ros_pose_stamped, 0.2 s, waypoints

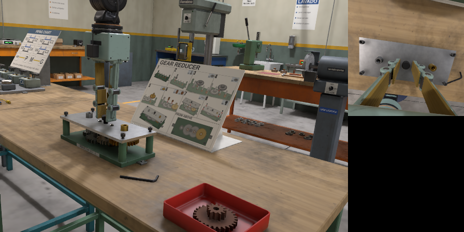R 620 -103 117, 0 0 -100, 0 -100 0, 39. Base. Camera 37 -883 356, 74 63 -24, 66 -75 7
pose: {position: {x: 0.6204, y: -0.1030, z: 0.1169}, orientation: {x: -1.000, y: -0.001, z: 0.000, w: 0.001}}
gripper: {position: 0.0390}
base: {forward: 0.0000, left: 0.0000, turn_left: 0.000}

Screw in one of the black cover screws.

pose: {position: {x: 0.6179, y: -0.0997, z: 0.1359}, orientation: {x: -1.000, y: 0.001, z: -0.003, w: 0.000}}
gripper: {position: 0.0170}
base: {forward: 0.0000, left: -0.0001, turn_left: 0.000}
